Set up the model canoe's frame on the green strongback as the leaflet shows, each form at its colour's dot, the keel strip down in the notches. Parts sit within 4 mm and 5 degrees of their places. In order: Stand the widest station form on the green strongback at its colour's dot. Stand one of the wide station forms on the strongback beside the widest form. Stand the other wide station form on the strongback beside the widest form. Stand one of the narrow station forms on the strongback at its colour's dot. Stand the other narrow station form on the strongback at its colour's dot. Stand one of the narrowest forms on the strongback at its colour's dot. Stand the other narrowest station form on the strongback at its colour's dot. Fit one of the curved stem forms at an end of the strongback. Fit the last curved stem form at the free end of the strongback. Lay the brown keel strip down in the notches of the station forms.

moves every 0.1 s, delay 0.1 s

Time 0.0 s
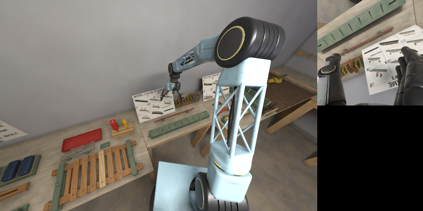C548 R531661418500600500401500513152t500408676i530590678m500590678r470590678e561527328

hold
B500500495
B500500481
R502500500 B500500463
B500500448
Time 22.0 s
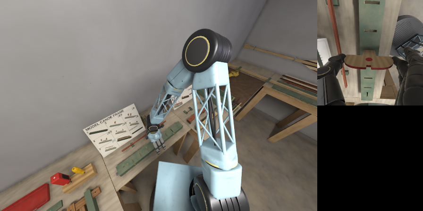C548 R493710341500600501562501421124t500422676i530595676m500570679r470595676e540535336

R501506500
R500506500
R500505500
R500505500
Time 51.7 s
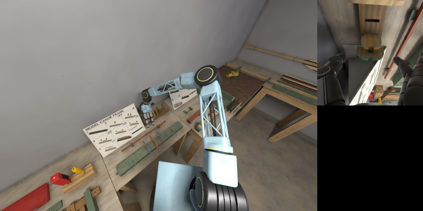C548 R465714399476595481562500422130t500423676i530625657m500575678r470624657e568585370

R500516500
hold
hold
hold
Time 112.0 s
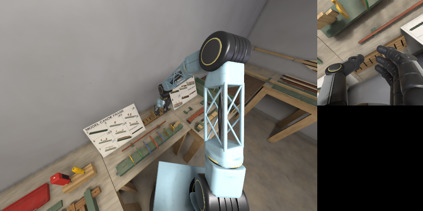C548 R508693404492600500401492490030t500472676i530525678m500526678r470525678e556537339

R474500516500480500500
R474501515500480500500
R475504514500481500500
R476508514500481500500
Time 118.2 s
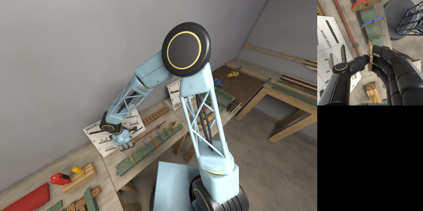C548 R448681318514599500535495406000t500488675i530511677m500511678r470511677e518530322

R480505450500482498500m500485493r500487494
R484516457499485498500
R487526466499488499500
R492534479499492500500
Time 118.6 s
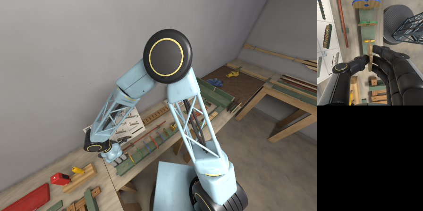C548 R441684301516599503554494416000t500488675i530511677m500510678r470511677e508533320

R496536489500496500500
R500533496
R501526499
R501514500
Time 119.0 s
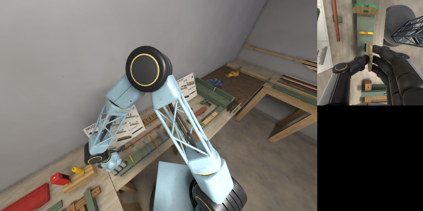C548 R439700295517598504561493421000t500487675i530511677m500510678r470511677e495543322

hold
hold
hold
R500500501
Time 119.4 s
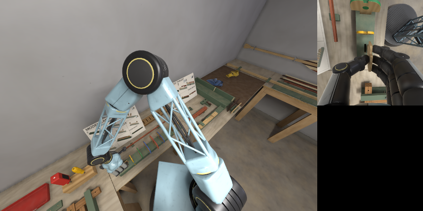C548 R439702295517598504560493421000t500487675i530511677m500510678r470511677e494544322

R499500502
R498501504499499500500
R497501505499499499500
R497501505499500499500
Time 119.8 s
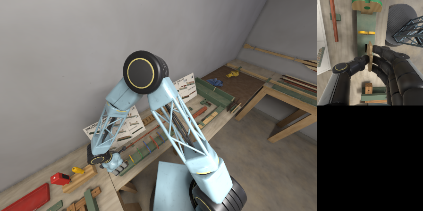C548 R439702296517598504561492421000t500487675i530511677m500510678r470511677e494545324

R497501504499500499500
R498502504499500499500
R499504503
R499505501
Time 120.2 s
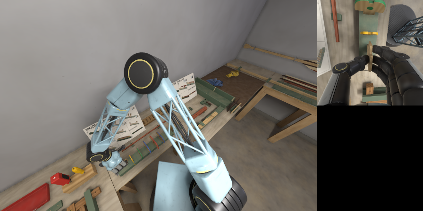C548 R438703297519598502561490421000t500487675i530511677m500510678r470511677e494547325

R499505499t500522489m500484493
R498503498499500501500
R499502499498500503500
R502502502497500504500
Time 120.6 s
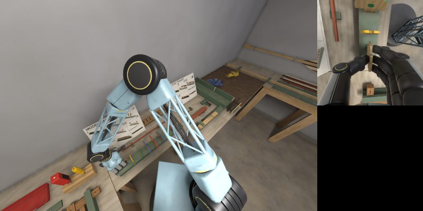C548 R437705297517598501561490421000t500487675i530511677m500510678r470511677e494548326

R504502503496500505500
R504502503496500505500
R504503503496500505500
R504504502497500504500
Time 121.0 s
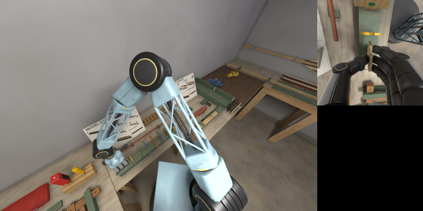C548 R438706298511599496562490422000t500487675i530511677m500510678r470511677e498548330

R504504503497500504500
R503504502497500503500
R503504502498500502500
R502505501
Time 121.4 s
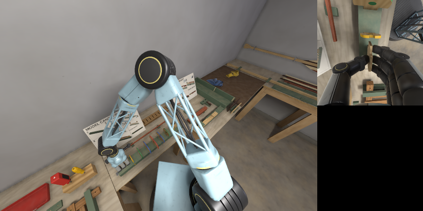C548 R439708299507599493562490422000t500487675i530511677m500510678r470511677e501549333

R501506500
R500505500
R500504500
hold
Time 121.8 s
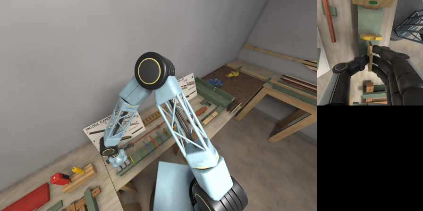C548 R440710299507599493562490422000t500487675i530511677m500510678r470511677e500550333

hold
R500500500
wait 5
Rt500514494i500491497m500489496r500491497
Rt500503499i500498499m500497499r500498499
Rt500499500i500501500m500501500r500501500
hold
Ri500501500m500501500r500501500
Rt500500499
Rt500497500i500504500m500504500r500504500
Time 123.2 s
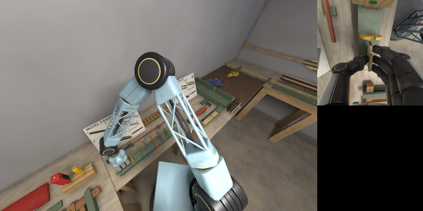C548 R440710299507599493562490422004t500485675i530513678m500513678r470513678e500550333

Rt500491500i500509500m500509500r500509500
Rt500489500m500510500
Rt500493500m500506500
hold
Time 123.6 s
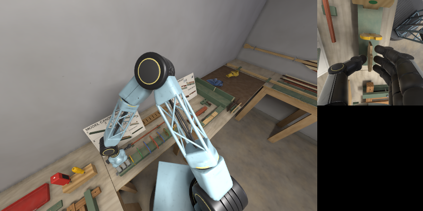C548 R440710299507599493562490422020t500477675i530520678m500521678r470520678e500550333

hold
hold
hold
hold
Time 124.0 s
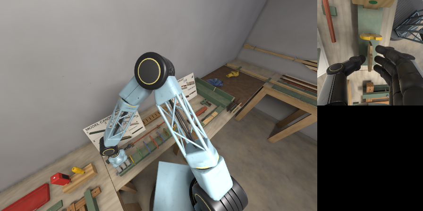C548 R440710299507599493562490422023t500476675i530522678m500522678r470522678e500550333

R500499500
R500496500
R501486501
R504475505
R509465515
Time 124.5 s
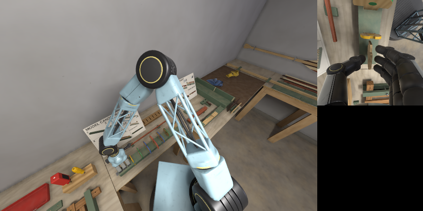C548 R440705300507600493562490422023t500476675i530522678m500522678r470522678e504547333

R515464526
R523475537
R528488545500501500500
R530496550
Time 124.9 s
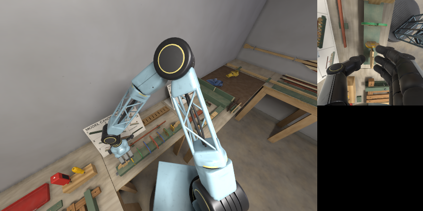C548 R446694311507600493562490422023t500476675i530522678m500522678r470522678e516541334

R530499550
R530500549
R530500549
R530499550501500500500
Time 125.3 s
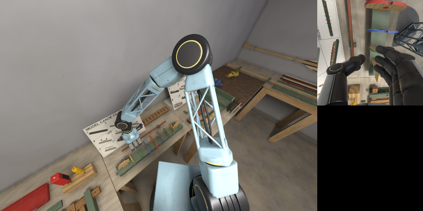C548 R460694334506600493562490422023t500476675i530522678m500522678r470522678e535540341

R530499550
R530499550
R529500549
R529501549
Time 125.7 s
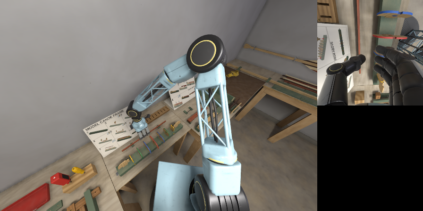C548 R472693354506600493562491422023t500476675i530522678m500522678r470522678e549542345

R528505546
R525515541
R520525533
R512533520501501500500
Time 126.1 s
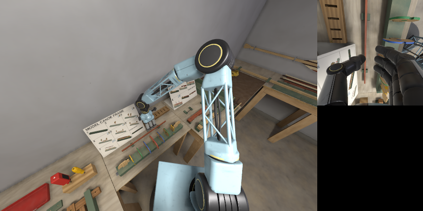C548 R481697370506600493562490422023t500476675i530522678m500522678r470522678e556546349

R507535511
R502532503
R500524500
R500512500
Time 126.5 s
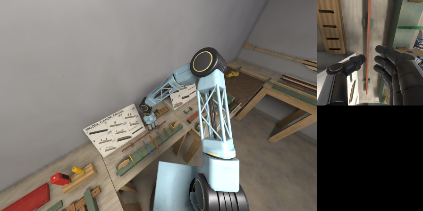C548 R484712374506600493561491421023t500476675i530522678m500522678r470522678e554557356

hold
hold
hold
R499511499
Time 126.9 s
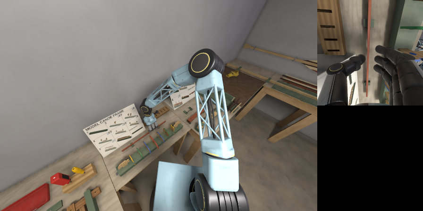C548 R484712374506600494561491421023t500476675i530522678m500522678r470522678e554557356

R499523499500499499500
R499532499
R500532499
R501529498
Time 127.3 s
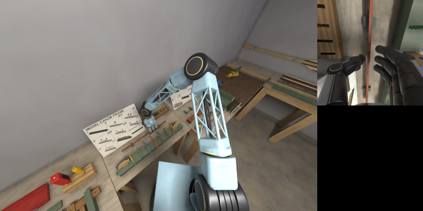C548 R484724374507600493562490422023t500476675i530522678m500522678r470522678e549564361

R501524499
R500514500
hold
R500499500
